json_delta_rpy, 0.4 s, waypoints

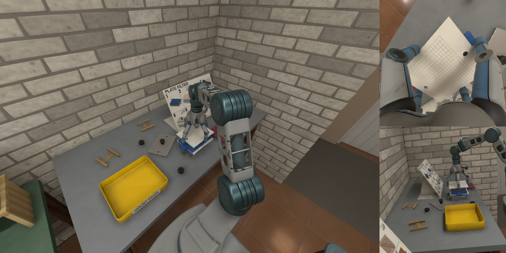R 432 -346 110, 1 0 -100, 100 1 1, 138, tips 0 -78 158, 97 0 156, 0 79 158, -97 0 156. Base. Camera 1 105 705, 55 -51 -66, -69 -73 0

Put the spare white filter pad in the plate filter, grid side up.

{"arm": {"position": {"x": 0.0, "y": 0.0, "z": -10.0}, "rotation": {"roll": 0.0, "pitch": 0.0, "yaw": 0.1}, "grip": 0.77, "thumb": {"thumb_x": 0.0, "thumb_y": 22.0, "thumb_z": 1.1}, "index": {"index_x": -0.1, "index_y": 0.0, "index_z": 0.1}, "middle": {"middle_x": 0.0, "middle_y": -35.5, "middle_z": 1.0}, "ring": {"ring_x": -0.7, "ring_y": 0.0, "ring_z": -0.4}}, "base": {"forward": 0.6, "left": 0.0, "turn_left": 0.0}}
